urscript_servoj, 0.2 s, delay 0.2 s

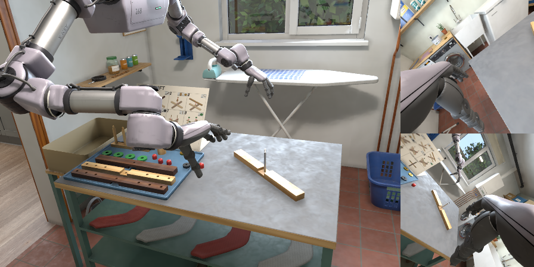R joints -15 51 110 108 -57 -95, 385 -296 298, 36 36 -86, 5 91 40, 96, tips 15 -12 123, 26 105 124, 5 106 125, -16 106 122, -40 102 103. L joints -38 52 106 27 -28 27, 323 492 208, 0 0 -100, -100 0 0, 96, tips 15 12 123, 26 -105 124, 5 -106 125, -16 -106 122, -40 -102 103. Torso joints 730. Base. Camera 684 -972 691, -39 83 -41, 92 39 -7
servoj([-0.2611, 0.8919, 1.9114, 1.8926, -0.9936, -1.6566]) # right
rq_move(0) # right
set_thumb([0.015, -0.012, 0.123]) # right
set_index([0.026, 0.105, 0.124]) # right
set_middle([0.005, 0.106, 0.125]) # right
set_ring([-0.016, 0.106, 0.122]) # right
set_little([-0.040, 0.102, 0.103]) # right
servoj([-0.6605, 0.9122, 1.8444, 0.4660, -0.4814, 0.4768]) # left
rq_move(0) # left
set_thumb([0.015, 0.012, 0.123]) # left
set_index([0.026, -0.105, 0.124]) # left
set_middle([0.005, -0.106, 0.125]) # left
set_ring([-0.016, -0.106, 0.122]) # left
set_little([-0.040, -0.102, 0.103]) # left
set_torso([0.730])
set_base([0.000, 0.000, 0.0000])

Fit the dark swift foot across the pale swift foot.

servoj([-0.3789, 1.1073, 2.1156, 1.7243, -1.2694, -1.5327]) # right
servoj([-0.6601, 0.9104, 1.8445, 0.4617, -0.4824, 0.4780]) # left
